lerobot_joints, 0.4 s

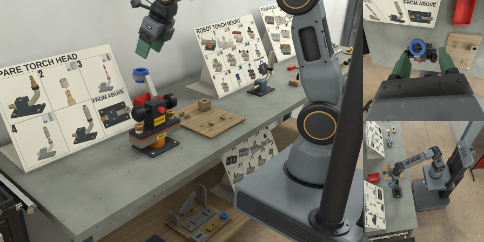R joints -16 12 88 -1 56 2, 554 142 303, 39 10 -91, 26 -97 0, 63. Torso joints 482. Base. Camera -271 879 616, 61 -65 -45, -73 -69 1
{"j1.pos": -16.3, "j2.pos": 11.8, "j3.pos": 87.7, "j4.pos": -0.8, "j5.pos": 56.5, "j6.pos": 1.7, "grip.pos": 67, "t1.pos": 481.7, "forward.pos": 0.0, "left.pos": 0.0, "turn_left.pos": 0.0}

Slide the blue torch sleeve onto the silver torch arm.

{"j1.pos": -7.5, "j2.pos": 4.9, "j3.pos": 93.5, "j4.pos": -0.7, "j5.pos": 57.5, "j6.pos": 1.7, "grip.pos": 87, "t1.pos": 481.7, "forward.pos": 0.1, "left.pos": 0.0, "turn_left.pos": 0.0}
